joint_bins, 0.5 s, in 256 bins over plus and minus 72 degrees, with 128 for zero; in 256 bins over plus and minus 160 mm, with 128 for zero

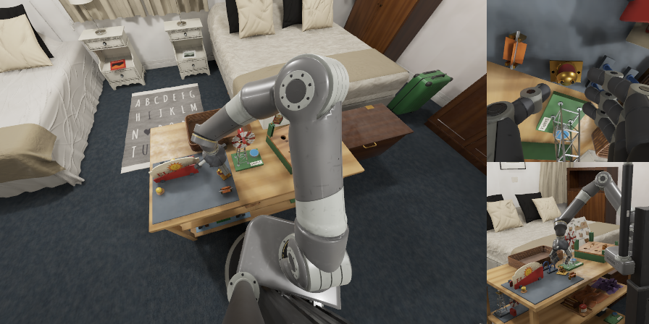R joints -23 37 38 113 -59 50 26, 389 395 113, 14 -3 -99, 62 79 6, 52, tips 0 -39 175, 30 36 178, 0 36 178, -30 36 178. Torso joints 784. Camera 7 174 838, 51 13 -85, 25 -97 0

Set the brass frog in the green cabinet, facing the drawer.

127 129 127 128 127 127 129 87 128 128 128 128 128 128 128 128 128 128 128 128 128
